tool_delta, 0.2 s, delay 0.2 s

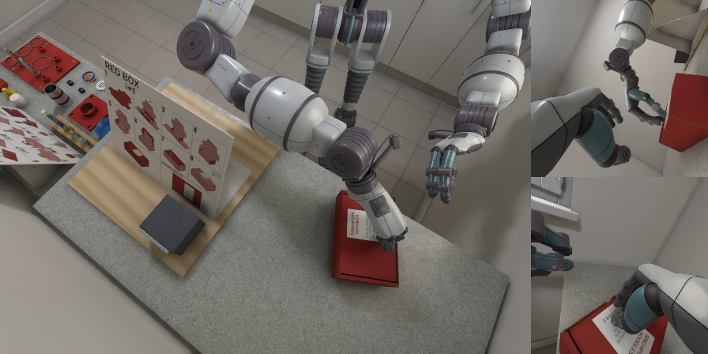R 285 672 128, 28 96 -10, 31 -18 -93, 12, tips 22 42 154, 30 74 155, 6 74 155. L 412 609 201, -21 28 -94, 71 71 5, 50, tips 21 -23 153, 30 -93 154, 6 -93 154. Base. Camera 1620, -2 93 37, 100 2 0

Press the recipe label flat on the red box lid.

R469483491500500500501t500500500i500500500m500500500 L501501500500500500501t500500500i500501500m500500500 B500500500
